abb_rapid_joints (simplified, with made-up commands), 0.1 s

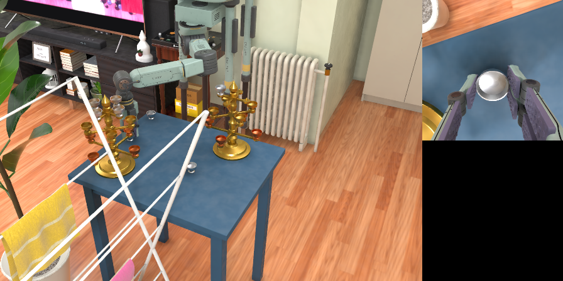R joints -44 99 93 87 81 87 65, 795 7 33, 0 0 -100, -95 30 0, 38. Torso joints 617. Base. Camera 2013 1039 1044, -73 -39 -56, -47 88 0
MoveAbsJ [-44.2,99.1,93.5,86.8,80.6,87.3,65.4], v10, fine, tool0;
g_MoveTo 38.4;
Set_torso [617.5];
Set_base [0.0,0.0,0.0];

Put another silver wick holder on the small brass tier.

MoveAbsJ [-44.4,100.6,92.1,86.4,79.2,88.8,65.9], v60, fine, tool0;
g_MoveTo 29.1;
